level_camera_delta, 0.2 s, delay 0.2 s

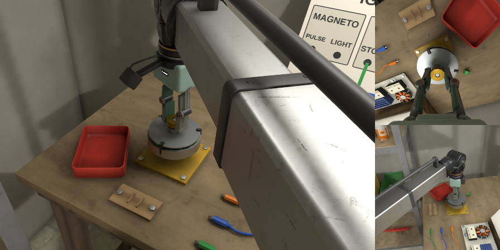R -5 379 492, 0 100 0, -66 0 75, 29. Base. Camera 481, 3 62 78, 100 -5 0

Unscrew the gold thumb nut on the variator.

R500499500500373500490
